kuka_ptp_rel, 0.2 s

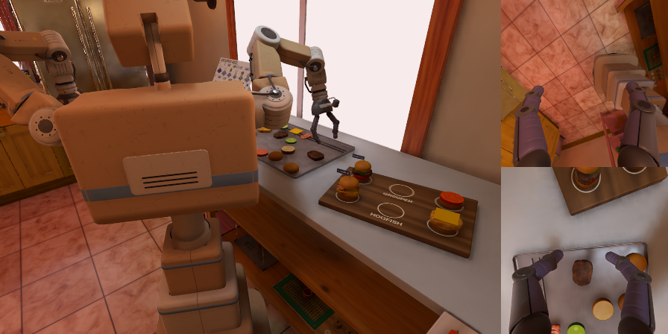R joints 121 -1 111 101 50 42 51, 268 -538 117, -33 -13 -94, -37 93 0, 67, tips 0 -42 146, 0 41 146. L joints -22 136 38 115 -74 38 -124, 330 370 209, 0 0 -100, 0 -100 0, 126, tips 0 75 146, 0 -74 147. Torso joints 481. Base. Camera -713 -129 572, 87 -9 -49, -13 -99 -5

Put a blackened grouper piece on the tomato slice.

R: PTP_REL {A1 -2.67, A2 1.69, A3 6.55, A4 -7.75, A5 -0.67, A6 1.78, A7 9.56}
R: GRIP(67.7)
